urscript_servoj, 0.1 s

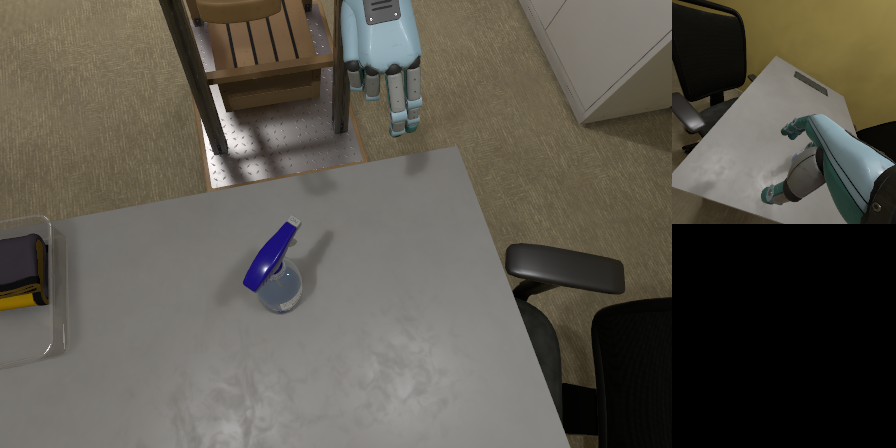R joints -85 -12 -58 123 -47 30 66, 705 93 296, 7 16 -99, 100 -8 5, 85, tips 15 -3 124, 24 97 125, 6 99 125, -10 40 66, -21 39 60. Torso joints 495. Camera 999 -78 719, -31 14 -94, 23 97 6
servoj([-1.4922, -0.2091, -1.0172, 2.1522, -0.8119, 0.5284, 1.1505])
rq_move(28)
set_thumb([0.015, -0.003, 0.124])
set_index([0.024, 0.097, 0.125])
set_middle([0.006, 0.099, 0.125])
set_ring([-0.010, 0.040, 0.066])
set_little([-0.021, 0.039, 0.060])
set_torso([0.495])

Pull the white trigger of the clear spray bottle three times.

servoj([-1.2805, -0.3164, -0.9201, 2.2924, -0.9691, 0.3770, 1.3368])
rq_move(41)
set_thumb([0.015, -0.002, 0.124])
set_index([0.024, 0.096, 0.125])
set_middle([0.006, 0.096, 0.125])
set_ring([-0.010, 0.041, 0.066])
set_little([-0.020, 0.039, 0.060])
